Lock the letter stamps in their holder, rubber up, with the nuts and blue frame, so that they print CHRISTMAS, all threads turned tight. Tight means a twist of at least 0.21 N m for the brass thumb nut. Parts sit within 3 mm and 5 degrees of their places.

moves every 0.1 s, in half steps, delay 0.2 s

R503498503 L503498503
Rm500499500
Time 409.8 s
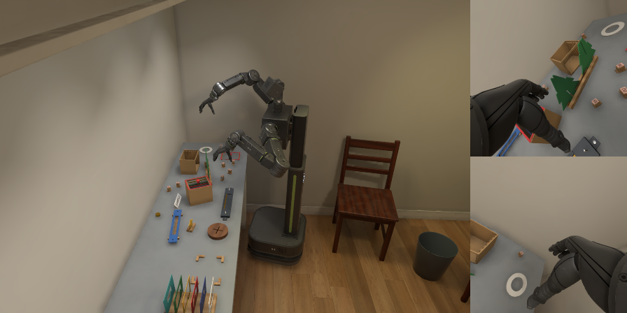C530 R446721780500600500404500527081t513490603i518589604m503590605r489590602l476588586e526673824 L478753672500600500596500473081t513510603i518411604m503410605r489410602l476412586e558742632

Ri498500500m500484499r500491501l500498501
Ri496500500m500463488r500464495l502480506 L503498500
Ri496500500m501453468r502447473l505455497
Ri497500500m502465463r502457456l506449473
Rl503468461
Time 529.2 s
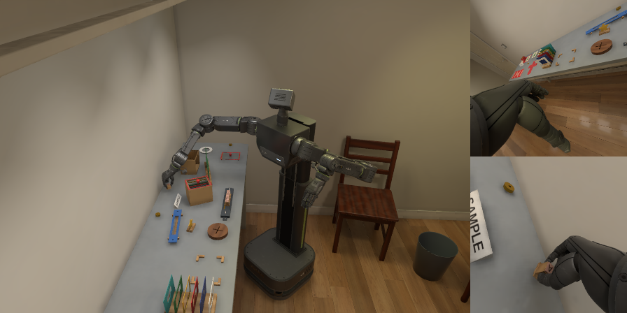C530 R391793664493599512413500451008t513524604i513553605m505537558r492535552l482533547e452717727 L585739552500600500576500565081t513510603i518411604m503410605r489410602l476412586e663729596

R557398475497454500500t500503500i500496499l501500500e518466545
R567404470499452499500t500502500m500500501r500500501l501499501e515468534
R577410466499452499500t500502499i500497499m500500502r500500502l501499502e515472531
R581418464499452499500t500502499i500498499m500500503
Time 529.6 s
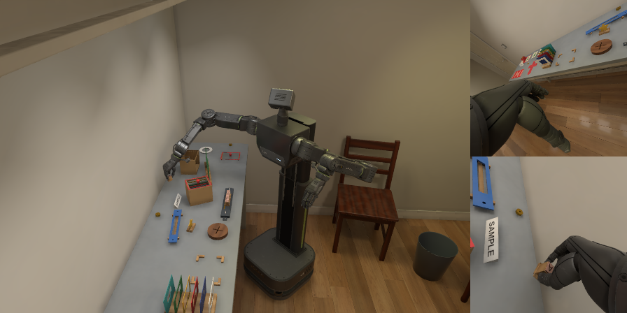C530 R396775661489599509426498432008t513524604i513553606m505537556r492535550l482534545e454711736 L585739552500600500576500565081t513510603i518411604m503410605r489410602l476412586e663729596

R585422463497452500500r500500502l500500502
R587424461497452500500t500502500m500500502
R587424461497452500500t501505499i501494499
R588428460499452499500t500508498i501492498m500500498r500500498l500500499
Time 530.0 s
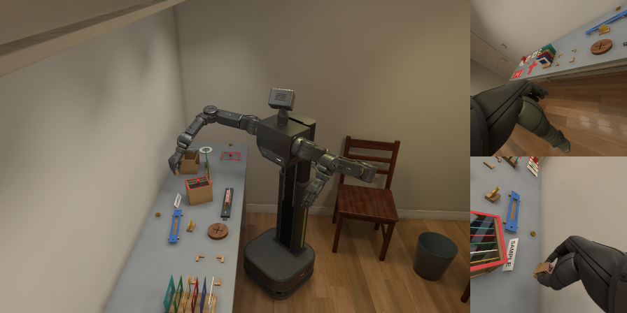C530 R409761655487599505447498415009t513523604i513554605m505537559r492534552l482533547e456707741 L585739552500600500576500565081t513510603i518411604m503410605r489410602l476412586e663729596

R592434458499452499500l500500498
R598446455499452499500t500506499i501494499m500500497e498480490
R602460454497452497500t501505499i501495499r500501498l500501498e497480486
R604482452497452497500t501504499i501496499r500501499l500500499
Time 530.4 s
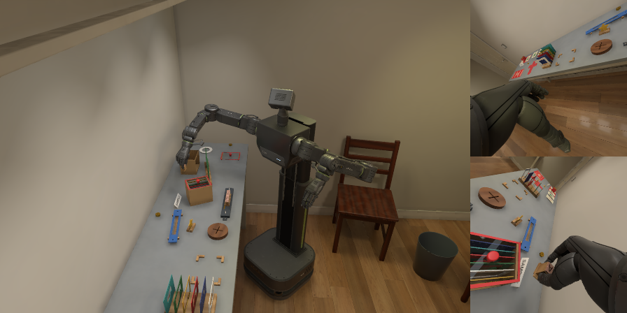C530 R423749648486599500472497404008t513524604i513553605m506537558r492534551l482534547e457705742 L585739552500600500576500565081t513510603i518411604m503410605r489410602l476412586e663729596

R606506452497452497500t500503499i500497499m500500501
R604528452499452499500t500502499i500498499r500499502l501499501
R599548454499452499500t500502500m500500502l501500502
R594560457499454499500m500500502r500499502
